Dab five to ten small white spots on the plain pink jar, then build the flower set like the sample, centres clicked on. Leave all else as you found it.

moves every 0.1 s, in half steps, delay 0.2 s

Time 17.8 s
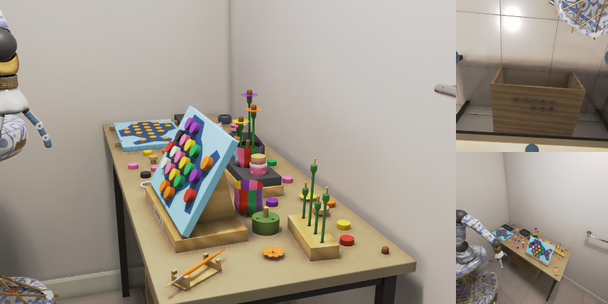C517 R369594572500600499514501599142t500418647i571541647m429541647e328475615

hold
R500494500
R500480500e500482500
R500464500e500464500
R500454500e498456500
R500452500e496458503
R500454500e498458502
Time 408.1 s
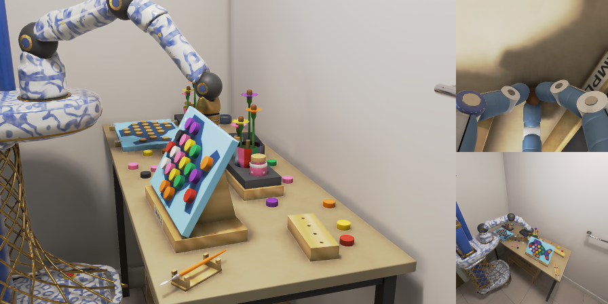C517 R490624603500600500598500518009t500488646i511507646m489506646e433510629

R490448588
R489458596500498502500
R487464599
R488464601
R488466601
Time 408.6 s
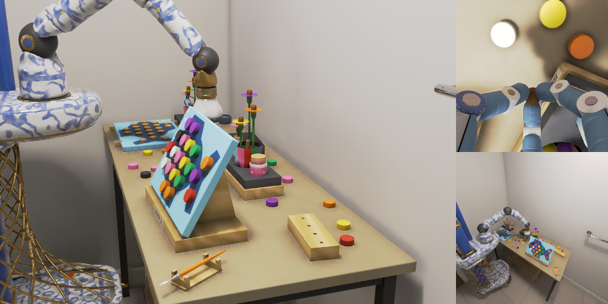C517 R487610625500600500598500519009t500488646i511507646m489506646e430494640

R487466599
R487466599
R487466599
R488466601
R490466600
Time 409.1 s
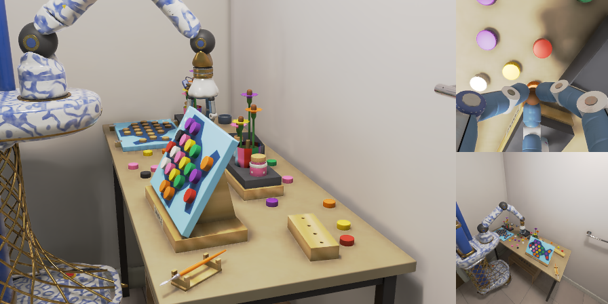C517 R484600655500600500598500519009t500488646i511507646m489506646e423482658

R490468600500498500500
R487468599
R487466599
R489466598
R489466598
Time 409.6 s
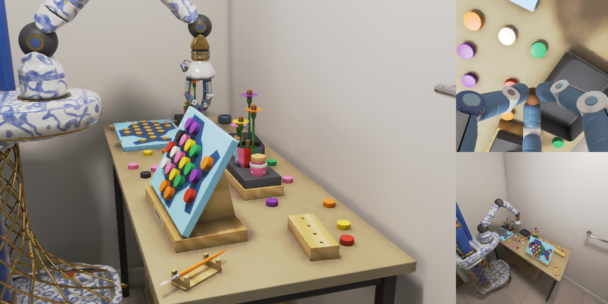C517 R481592680501600500598499519009t500488646i511506646m489506646e419478669

R487466599
R487466599
R489466598500498500500
R490466600
R488468601
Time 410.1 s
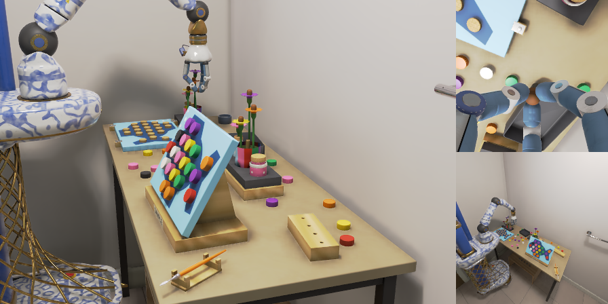C517 R478582707501600500598499519009t500488646i511506646m489506646e414476681

R487468599
R489466596
R489466598
R488468601
R488468601m515491491
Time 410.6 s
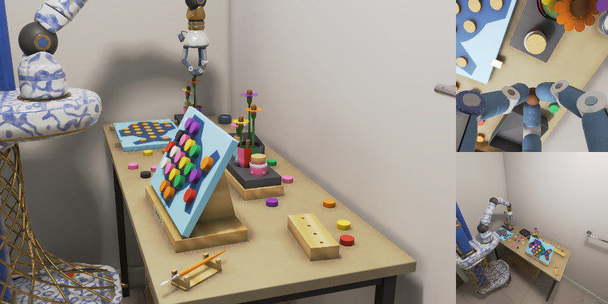C517 R474572737501600500598499520009t500488646i511506646m489506646e411480695

R488468592502498500500
R492474576
R495482553
R498492527
R499498506500500500500
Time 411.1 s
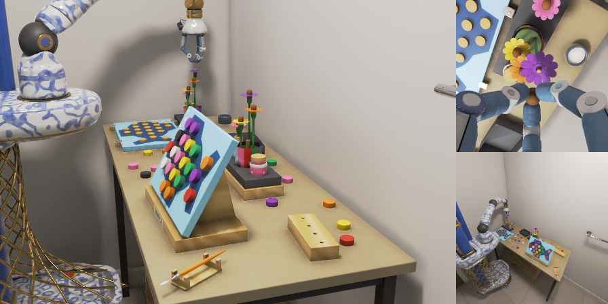C517 R472565759500600500598499521009t500488646i511507646m489506646e411488704

hold
hold
R500514500
R498528500
R498530500
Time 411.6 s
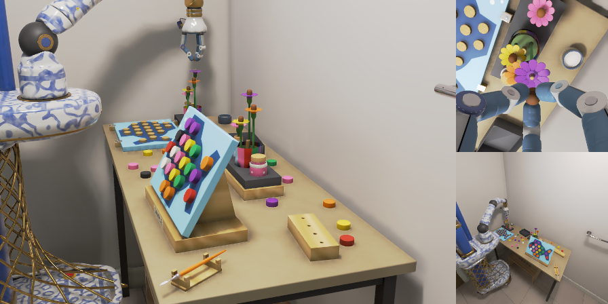C517 R472565761501600500598499521009t500488646i511507646m489506646e412490706

R498522500
R500518500
R500516500
R500516500
R500514500
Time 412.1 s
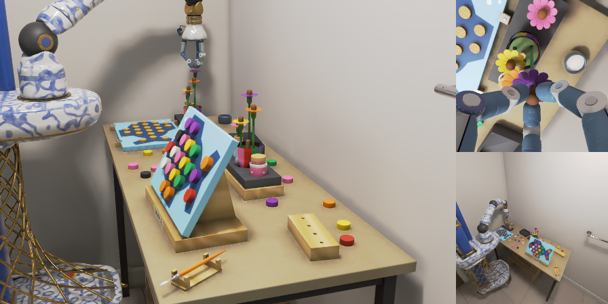C517 R471572761500600500598500521009t500488646i511507646m489506646e412491707

hold
hold
hold
hold
Rt500508496i488494493m512494493
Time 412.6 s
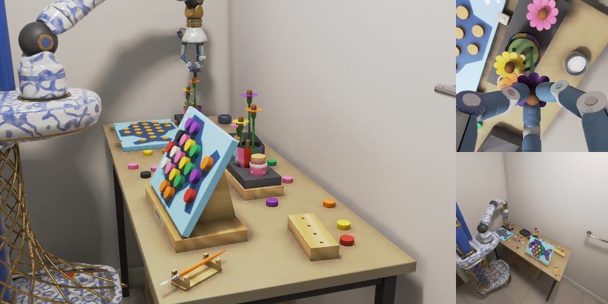C517 R471574761500600500598499521009t500488646i511506646m489506646e413492707

Rt500503499i496498498m504498498
Rt500499500i501500500m499500500
Rt500499500i501501500m499500500
Rt500498500i501501500m499501500
Rt500498500i502501500m498501500
Rt500496500i503502500m497502500
hold
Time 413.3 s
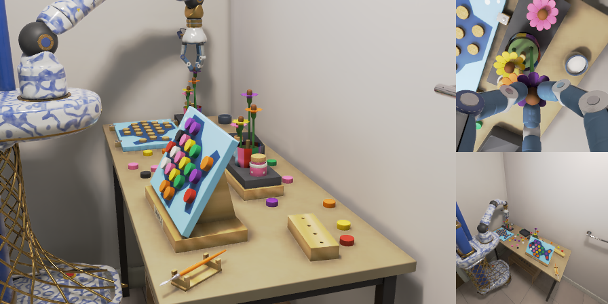C517 R471574761500600500598499521014t500486646i513508646m487507646e413492707

Rt500497500
hold
Ri501500500
hold
hold
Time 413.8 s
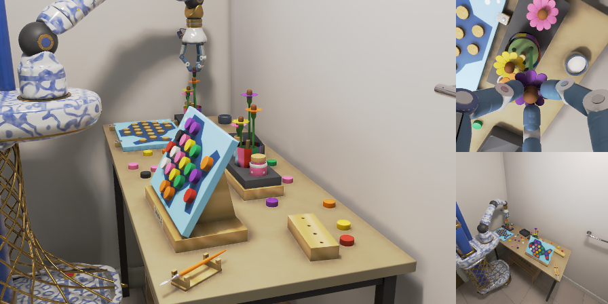C517 R471574761500600500598499521021t500482646i516509646m484509646e413492707

R498484498
R496470499t500502500i498499500m502499500
R496478501t500504500i496498500m504498500
hold
R500500500t500504500i496498500m504498500
Rt500504500i496498500m504498500
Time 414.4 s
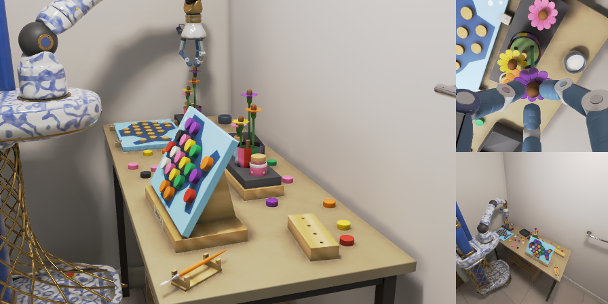C517 R471570761501600500598499521015t500485646i513508646m487508646e412490707

Rt500504500i496498500m504498500
Rt500504500i496498500m504498500
Rt500504500i496498500m504497500
Rt500504500i496497500m504497500
Rt500504500i496497500m504497500
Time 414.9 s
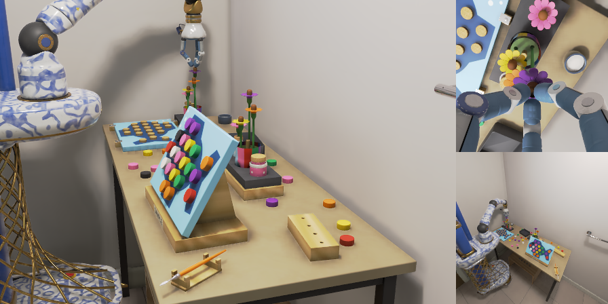C517 R471570761500600500598499521003t500491646i508505647m492505647e412490707

Ri497498500m502499500
R500508500t500504498i495497497m506497497
R500516500t500505497i494496496m507496496
R500522500t500505498
R500526500i494497497
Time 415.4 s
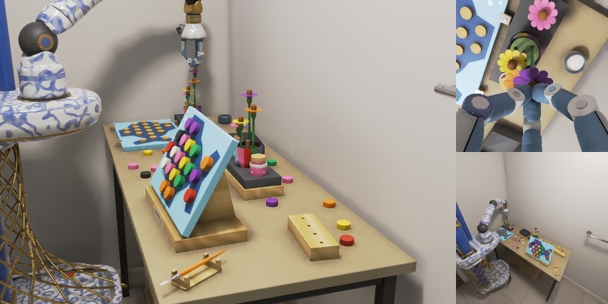C517 R471570761501600500598499521000t500492647i507504647m494503647e412490707

hold
R500520500t500507497i491496496m509495496
hold
hold
hold
